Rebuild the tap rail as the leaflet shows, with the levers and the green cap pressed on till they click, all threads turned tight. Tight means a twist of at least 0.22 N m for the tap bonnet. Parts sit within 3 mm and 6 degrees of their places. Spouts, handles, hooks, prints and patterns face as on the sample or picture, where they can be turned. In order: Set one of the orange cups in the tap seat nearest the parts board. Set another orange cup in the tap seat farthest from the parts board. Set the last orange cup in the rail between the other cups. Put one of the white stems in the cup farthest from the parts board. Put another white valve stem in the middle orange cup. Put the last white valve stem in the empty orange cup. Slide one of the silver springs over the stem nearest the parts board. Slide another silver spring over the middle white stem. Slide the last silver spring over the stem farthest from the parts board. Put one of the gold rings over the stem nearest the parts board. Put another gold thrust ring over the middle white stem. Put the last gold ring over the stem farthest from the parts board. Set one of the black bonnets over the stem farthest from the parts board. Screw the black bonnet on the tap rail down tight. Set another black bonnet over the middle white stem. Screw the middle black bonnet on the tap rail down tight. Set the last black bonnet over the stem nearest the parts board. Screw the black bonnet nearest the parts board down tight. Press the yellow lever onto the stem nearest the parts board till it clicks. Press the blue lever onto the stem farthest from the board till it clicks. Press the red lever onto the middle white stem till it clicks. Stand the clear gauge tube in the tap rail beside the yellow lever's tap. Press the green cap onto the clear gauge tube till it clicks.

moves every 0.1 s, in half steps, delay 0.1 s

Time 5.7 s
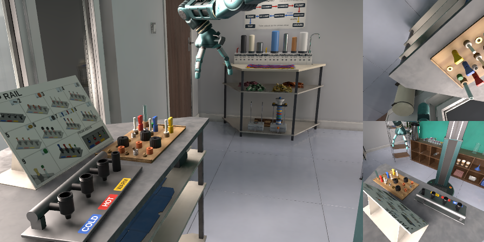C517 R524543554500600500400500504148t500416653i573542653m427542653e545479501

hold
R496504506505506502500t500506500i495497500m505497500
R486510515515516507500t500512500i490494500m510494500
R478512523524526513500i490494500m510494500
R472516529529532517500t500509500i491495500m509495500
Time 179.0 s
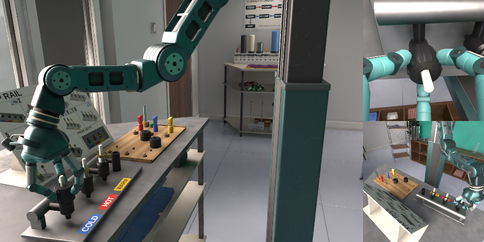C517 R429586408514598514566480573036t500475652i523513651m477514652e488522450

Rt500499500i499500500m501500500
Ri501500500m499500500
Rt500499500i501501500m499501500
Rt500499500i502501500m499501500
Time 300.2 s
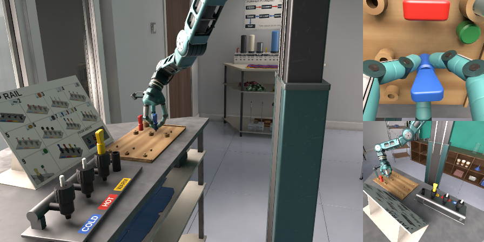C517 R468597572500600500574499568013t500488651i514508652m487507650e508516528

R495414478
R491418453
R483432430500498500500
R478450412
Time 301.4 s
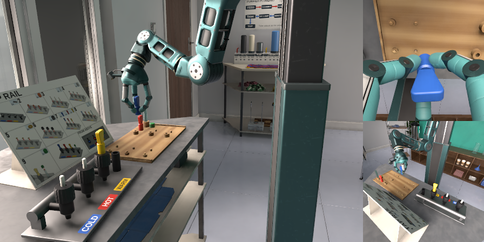C517 R456569518500600501572499570013t500488651i514508652m487508650e517533491

R476480399
R475480400498498501500
R476480399
R476480399
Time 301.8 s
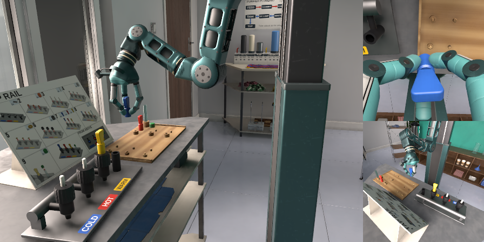C517 R450564496500600501571499570013t500488651i514508652m487508650e519534485

R476480399500498500500t501532477i460476461m537480468
R476478399
R475478400498498501500
R475480400
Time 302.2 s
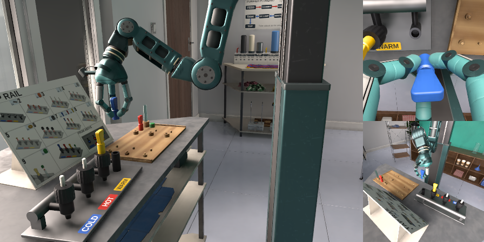C517 R445560474500600501570499571013t500488651i514508652m487508650e515533481

R476480399
R476478399498498501500t501532477i460476461m537480468
R476478399t501532477i460476461m537480468
R476480399t501532477i460476461m537480468
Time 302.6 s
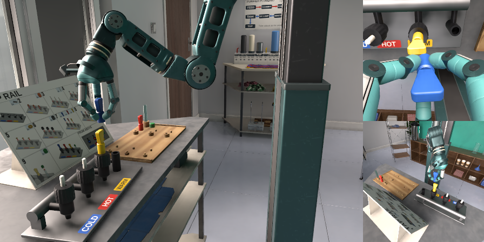C517 R440555452500600501569500572013t500488651i514508652m487508650e508531475

R475480398500498500500t501532477i460476461m537480469
R475480400t501532477i460476461m537480469
R475480400t501532477i460476461m537481469
R476490399498498501500t501532477i460476461m537481468
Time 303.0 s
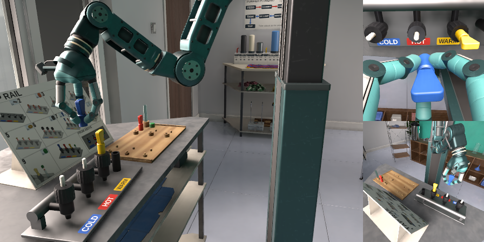C517 R434551429500600501569499573013t500488651i514508652m487508651e498527464

R477506401t501532477i460476460m537481468
R480534415t501532477i460476460m537481468
R483560434498498501500t501532477i460476460m537481468
R491564462t501532477i460476460m537481468
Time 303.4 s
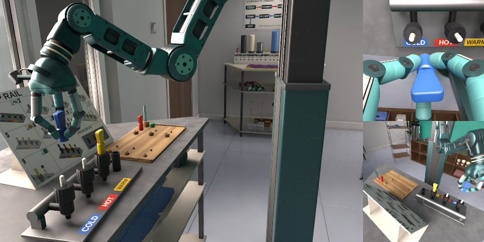C517 R430558410500600501568499574013t500488651i514508652m487508651e494523456

R497554486t501532477i460476460m537481468
R500532500t501532477i460476460m537481468
Rt501532477i460476460m537481468
Rt501532477i460476460m537481468
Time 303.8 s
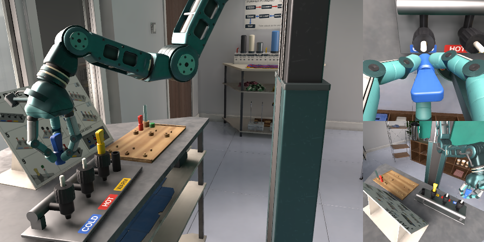C517 R430565408500600501567500574013t500488651i514508652m487508651e495523456

Rt501532477i460476460m537481468
R500502500t501532477i460475460m537481469
R499512498504506503500t501532477i460475460m537481469
R500522496506510506500t501532477i460475460m537481469
R500526496505508504500t501532477i460475460m537481469
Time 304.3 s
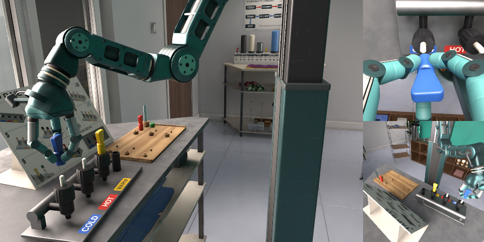C517 R429567408499600502570500572013t500488651i514508652m487508651e496524455

R501526497t501532477i460475460m537481469
R500520500t501532477i460475459m537481469
R499516503t501532477i460475459m537481469
R498512501t501532477i460475459m537481469
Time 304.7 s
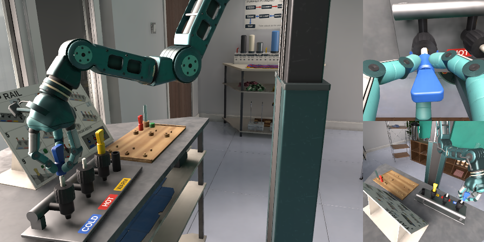C517 R429572408497600504571499570013t500488651i514508652m487508651e497524455

R500510500t501532477i460475460m537481469
R502506499t501532477i460475459m537482469
Rt501532477i460475459m537482469
Rt501532477i460475459m537482469
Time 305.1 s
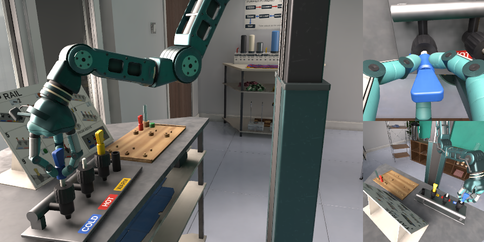C517 R429574408497600504571499570013t500488651i514508652m487508651e497524455

Rt501532477i460475459m537482469
Rt501532477i460475459m537482469
R500506500t501532477i460475459m537482469
R500514500t501532477i460475459m537482469
R501520502t501532477i460475459m537482469
R501520502t501532477i460475459m537482470
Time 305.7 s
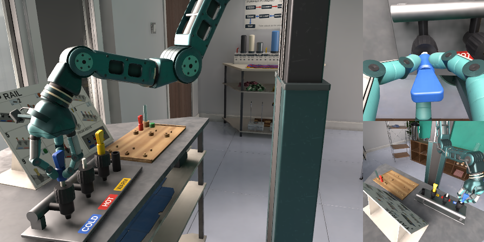C517 R429576408497600504571499570013t500488651i514508652m487508651e498524455

R500518500t501532477i460475459m537482470
R500516500t501532477i460475459m537482470
R500518500t501532477i460475460m537482470
R500524500t501532477i460475460m537482470
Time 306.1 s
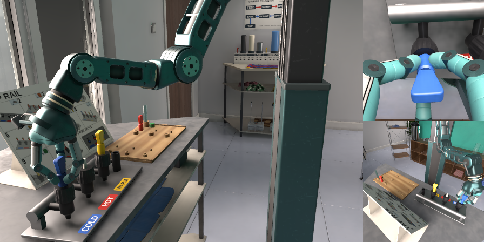C517 R429578408497600503571500570012t500488651i514508651m487508651e498524455

R500532500t501531478i460475460m537482470
R501536502t500532477i461477464m537479466
R501536502
hold
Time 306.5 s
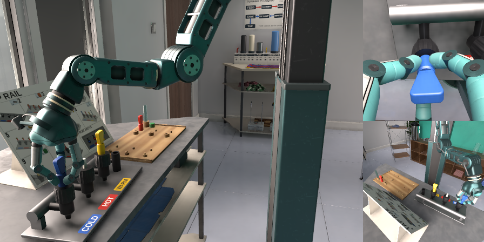C517 R429579407496600503571501570012t500489651i515508651m487507650e497524455

hold
R499518503
R499502503
R499496503
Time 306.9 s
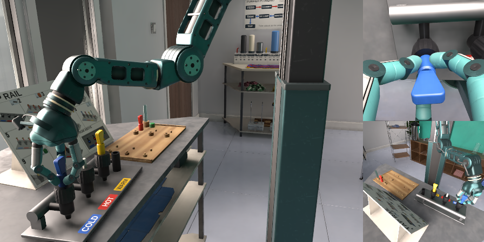C517 R429579407497600503571500570012t500489650i515509651m487507650e498524455

R499492503
hold
hold
R499496503
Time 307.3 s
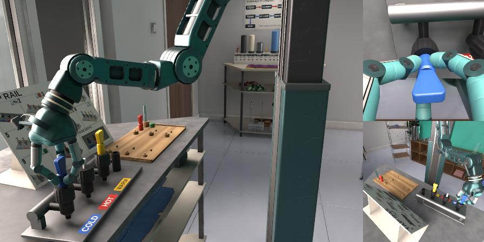C517 R429579407498600504571499570012t500489651i515509652m487507650e498524456

R499498503t500525484i467481475m530483477
Rt500509496i487493494m511493494
Rt500499500i500500501m500500501
R499500503t500499500i501500500m499500500
Rt500499499i501501499m499500499
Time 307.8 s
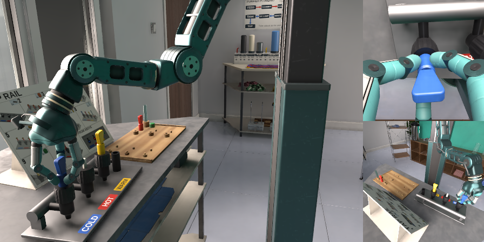C517 R429578408497600503571499570016t500487652i516509653m485508652e498524456

Rt500499499i501501499m499501499
Rt500493499i505503499m496502499
Rt500485500i510506500m489506500
Rt500485501i508505501m487507501
Rt500491502i505503501m492504502
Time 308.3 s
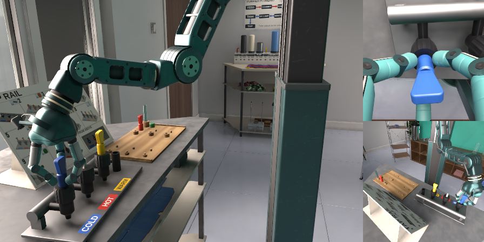C517 R429579408497600504571499570033t500476651i522513652m479512651e498524456

R502496499t500498501m498501501
R502476499
R500452500m502499500
R498426501
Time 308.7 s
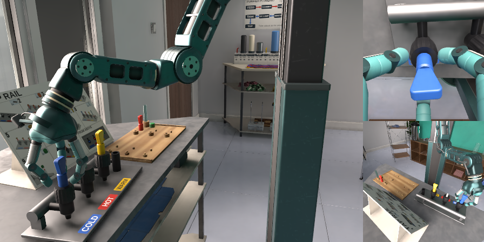C517 R429575408497600503571499570042t500471652i525515653m474515652e497524456

R500410509t500502500i498499500m502499500
R506426542t500505499i493496498m506496498
R511452576t500501500i499499500m501499500
R514480599499500498500
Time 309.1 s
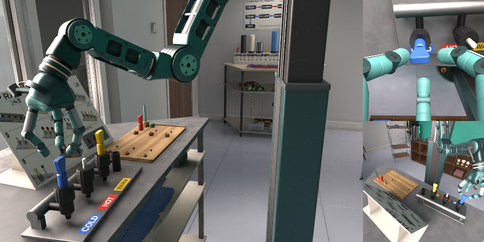C517 R430559414497600503571500570035t500474652i522513652m478513652e497525459

R514498608
R515506610
R514506608501498497500
R514506608
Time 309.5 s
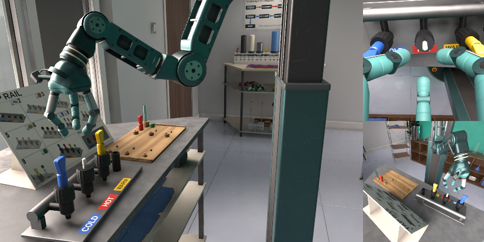C517 R433558437497600502571500570038t500473652i523514652m477514652e504530470

R513506606
R513504606
R514504608
R514506608499498498500
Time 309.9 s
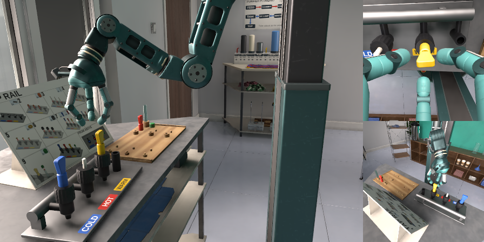C517 R436559461498600502571500571038t500473652i524514652m477514652e509532478

R514506608
R513504606
R515504605
R515506605
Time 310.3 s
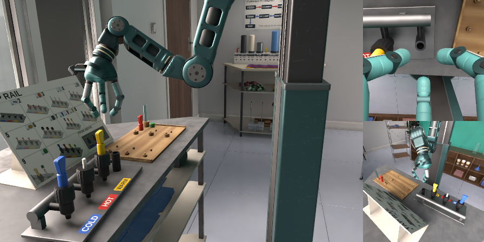C517 R440560484498600501570500571038t500473652i524514652m477514652e510532485

R514506608
R513504606
R513504606499498498500
R514504608
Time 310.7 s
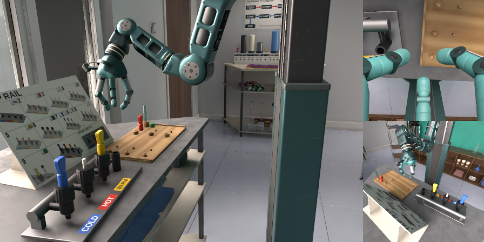C517 R443561508499600501570500572038t500473652i524514652m477514652e508531493

R514504608
R513504606
R513504606
R514504608
